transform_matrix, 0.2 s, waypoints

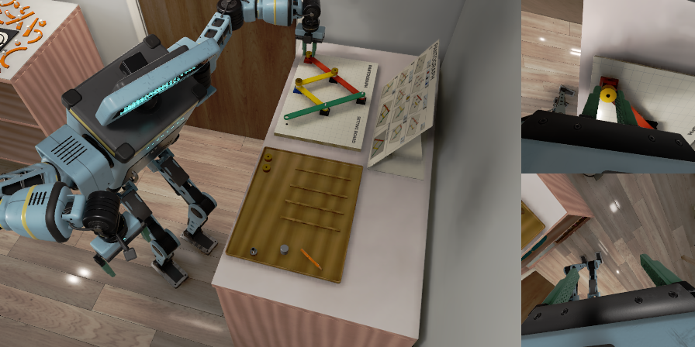R 394 -338 236, 0 0 -100, 0 -100 0, 110. L 192 770 61, 0 0 -100, 94 34 0, 27. Base. Camera 994 -493 1239, -39 45 -80, 78 62 -4
right matrix: 1.000 -0.001 0.000 0.394 -0.001 -1.000 0.000 -0.338 0.000 0.000 -1.000 0.236; gripper: 0.110
left matrix: -0.344 0.939 0.004 0.192 0.939 0.344 0.002 0.770 0.001 0.004 -1.000 0.061; gripper: 0.027
base: 0.000 0.000 0.000

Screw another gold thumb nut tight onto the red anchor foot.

left matrix: 0.513 0.858 0.004 0.193 0.858 -0.513 -0.002 0.770 0.000 0.005 -1.000 0.061; gripper: 0.023
